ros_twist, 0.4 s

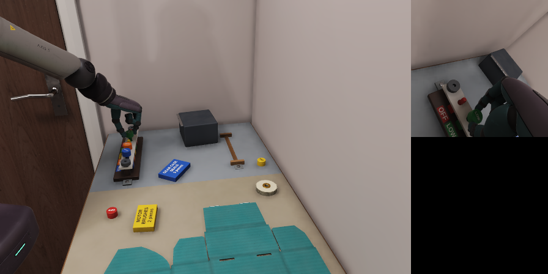R 220 518 73, 0 0 -100, 68 73 0, 10, tips 15 28 124, 15 61 126, 6 45 63, -10 43 56, -22 42 51. Base. Camera 605 -289 483, -16 88 -45, 99 17 -3

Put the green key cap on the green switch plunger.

twist: {linear: {x: 0.000, y: -0.001, z: -0.004}, angular: {x: 0.00, y: 0.00, z: 0.00}}
gripper: {position: 0.000}
thumb: {thumb_x: 0.003, thumb_y: 0.011, thumb_z: -0.005}
index: {index_x: 0.002, index_y: -0.006, index_z: -0.003}
middle: {middle_x: 0.000, middle_y: 0.000, middle_z: 0.000}
ring: {ring_x: 0.000, ring_y: 0.000, ring_z: 0.000}
little: {little_x: 0.000, little_y: 0.000, little_z: 0.000}
cmd_vel: {linear: {x: 0.000, y: 0.000}, angular: {z: 0.000}}
